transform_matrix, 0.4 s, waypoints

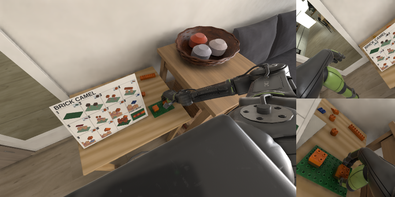R 388 -313 741, 2 2 -100, 100 3 3, 26, tips 15 24 124, 24 65 125, 6 65 124, -10 42 56, -22 42 51. L 264 333 1215, 0 0 -100, -100 0 0, 96, tips 15 12 123, 21 -106 124, 4 -106 125, -13 -107 122, -28 -104 102. Base. Head -26 58. Camera 80 -29 1425, 48 -23 -85, -44 -90 0
right matrix: -0.034 0.999 0.025 0.388 0.999 0.034 0.020 -0.313 0.019 0.025 -0.999 0.741; gripper: 0.026; thumb: 0.015 0.024 0.124; index: 0.024 0.065 0.125; middle: 0.006 0.065 0.124; ring: -0.010 0.042 0.056; little: -0.022 0.042 0.051
left matrix: 0.000 -1.000 0.002 0.264 -1.000 0.000 -0.002 0.333 0.002 -0.002 -1.000 1.215; gripper: 0.096; thumb: 0.015 0.012 0.123; index: 0.021 -0.106 0.124; middle: 0.004 -0.106 0.125; ring: -0.013 -0.107 0.122; little: -0.028 -0.104 0.102
base: 0.000 0.000 0.000
head: -0.452 1.009

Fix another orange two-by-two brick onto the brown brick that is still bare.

right matrix: -0.026 1.000 0.010 0.386 0.999 0.026 0.024 -0.312 0.023 0.011 -1.000 0.736; gripper: 0.012; thumb: 0.016 0.037 0.122; index: 0.023 0.060 0.124; middle: 0.006 0.060 0.123; little: -0.021 0.041 0.051
left matrix: 0.000 -1.000 0.000 0.266 -1.000 0.000 0.000 0.332 0.000 0.000 -1.000 1.215
